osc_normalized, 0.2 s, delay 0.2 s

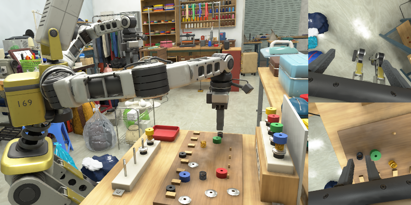R 530 -349 56, 0 0 -100, -65 -76 0, 27. L 404 199 212, 0 0 -100, 0 -100 0, 110. Base. Camera 32 -1014 377, 35 89 -27, 92 -38 -6

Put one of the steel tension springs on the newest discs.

[0.001, -0.001, -0.071, 0.000, 0.000, 0.000, 0.51, 0.000, 0.000, 0.000, 0.000, 0.000, 0.000, -1.00, 0.000, 0.000, 0.000]
